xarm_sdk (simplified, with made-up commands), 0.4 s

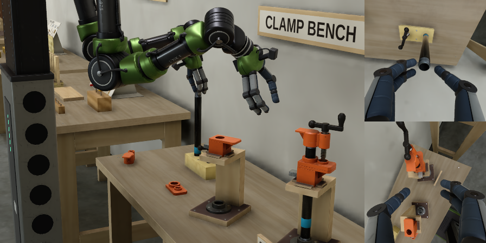R 408 -495 415, 33 -27 -91, -84 -52 -15, 61, tips 0 -40 146, 12 38 147, -12 38 147. L 533 182 309, 22 0 -98, -2 100 0, 36, tips 0 27 146, 12 -26 147, -12 -26 146. Base. Camera -356 -1674 736, 39 88 -26, 91 -41 0
right.set_servo_cartesian([407.6, -494.6, 414.5, -170.6, -23.2, -62.1])
right.set_gripper_position(412)
right.move_thumb(0.0, -39.8, 145.8)
right.move_index(11.5, 38.4, 146.6)
right.move_middle(-11.5, 38.5, 146.5)
left.set_servo_cartesian([533.3, 182.0, 309.3, -180.0, 12.7, -179.1])
left.set_gripper_position(243)
left.move_thumb(0.0, 27.2, 145.6)
left.move_index(11.5, -25.7, 146.6)
left.move_middle(-11.5, -26.1, 146.3)
base.move(0.0, 0.0, 0.0)

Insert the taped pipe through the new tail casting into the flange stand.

right.set_servo_cartesian([407.6, -494.7, 414.5, -170.6, -23.2, -62.1])
right.set_gripper_position(414)
right.move_thumb(0.0, -39.7, 145.9)
right.move_index(11.5, 38.7, 146.7)
right.move_middle(-11.5, 38.8, 146.6)
left.set_servo_cartesian([533.4, 180.9, 276.2, -180.0, 12.8, -179.1])
left.set_gripper_position(242)
left.move_thumb(0.0, 27.3, 145.6)
left.move_index(11.5, -25.4, 146.5)
left.move_middle(-11.5, -26.2, 146.3)
base.move(-0.2, -0.1, 0.0)
